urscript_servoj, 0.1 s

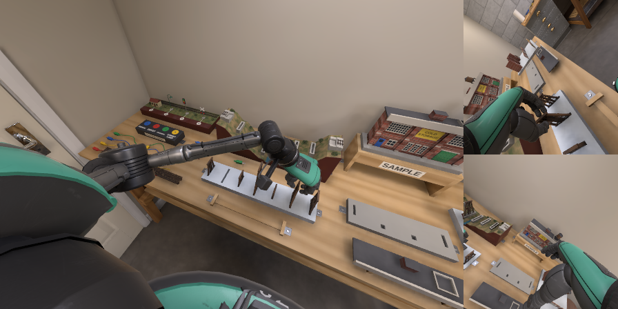R joints 5 98 24 127 -90 79 -139, 392 -306 1268, 0 0 -100, 100 0 0, 96, tips 15 -12 123, 21 106 124, 4 106 125, -13 107 122, -28 104 102. L joints 47 31 -61 106 62 -62 -35, 425 -30 984, 26 -1 -97, 1 100 0, 14, tips 15 -32 124, 23 -62 125, 6 -62 125, -10 -40 66, -21 -39 60. Torso joints 379. Base. Head 24 46. Camera 82 33 1438, 62 28 -73, 41 -91 -1
servoj([0.0839, 1.7044, 0.4247, 2.2191, -1.5780, 1.3759, -2.4274]) # right
rq_move(0) # right
set_thumb([0.015, -0.012, 0.123]) # right
set_index([0.021, 0.106, 0.124]) # right
set_middle([0.004, 0.106, 0.125]) # right
set_ring([-0.013, 0.107, 0.122]) # right
set_little([-0.028, 0.104, 0.102]) # right
servoj([0.8193, 0.5471, -1.0712, 1.8525, 1.0822, -1.0791, -0.6095]) # left
rq_move(217) # left
set_thumb([0.015, -0.032, 0.124]) # left
set_index([0.023, -0.062, 0.125]) # left
set_middle([0.006, -0.062, 0.125]) # left
set_ring([-0.010, -0.040, 0.066]) # left
set_little([-0.021, -0.039, 0.060]) # left
set_torso([0.379])
set_base([0.000, 0.000, 0.0000])
set_head([0.4191, 0.8028])

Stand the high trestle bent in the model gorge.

servoj([0.8135, 0.5460, -1.0748, 1.8462, 1.0774, -1.0713, -0.6146]) # left
rq_move(225) # left
set_thumb([0.015, -0.035, 0.123]) # left
set_index([0.023, -0.060, 0.124]) # left
set_middle([0.006, -0.060, 0.124]) # left
set_base([0.000, 0.000, -0.0001])
